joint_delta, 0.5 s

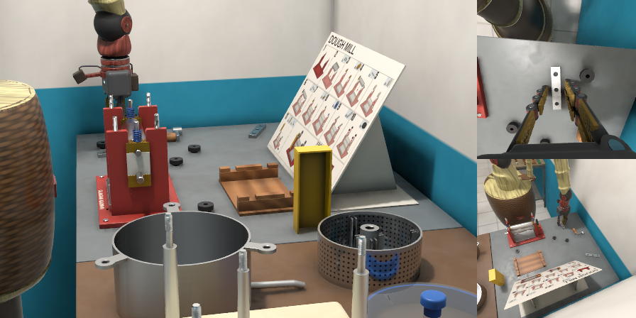R joints -41 16 50 97 1 16 39, 368 292 21, 0 0 -100, -2 100 0, 38. Torso joints 266. Camera 126 -1412 523, 28 91 -30, 95 -30 -1

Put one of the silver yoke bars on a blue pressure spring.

R500498502503500493500472
